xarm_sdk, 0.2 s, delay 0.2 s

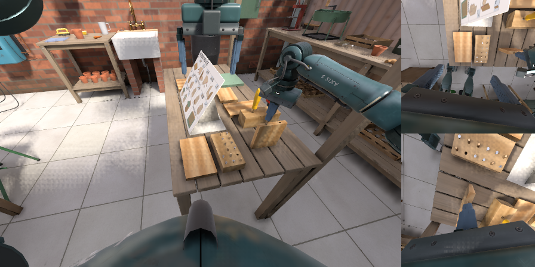R 542 -255 171, 0 1 -100, 71 71 1, 0. L 485 -20 367, 0 0 -100, 0 -100 0, 110. Base. Head 0 44. Camera 111 0 501, 72 0 -69, 0 -100 0
right.set_servo_cartesian([541.7, -254.9, 171.2, 179.5, -0.6, 134.9])
right.set_gripper_position(0)
left.set_servo_cartesian([484.8, -19.6, 367.4, -180.0, 0.0, 0.0])
left.set_gripper_position(850)
base.move(0.0, 0.0, 0.0)
head.move(0.0, 44.0)

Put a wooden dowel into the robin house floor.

right.set_servo_cartesian([541.7, -255.0, 163.0, 179.5, -0.5, 134.9])
right.set_gripper_position(1)
base.move(0.0, -0.1, 0.0)
